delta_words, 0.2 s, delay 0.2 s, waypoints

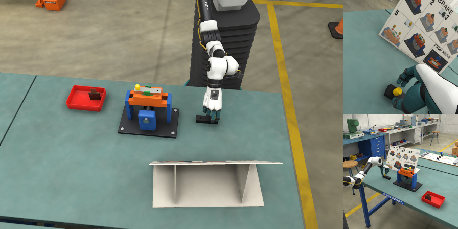R 194 1039 792, 0 100 0, -9 0 -100, 33, tips 15 23 125, 24 71 125, 7 71 125, -10 40 66, -21 39 59. Base. Camera 1946, 0 79 61, 100 0 0

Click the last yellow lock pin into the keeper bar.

R down 3 tipaway 0t499499500i500500500m500500500r500500500l500500500 B500500500
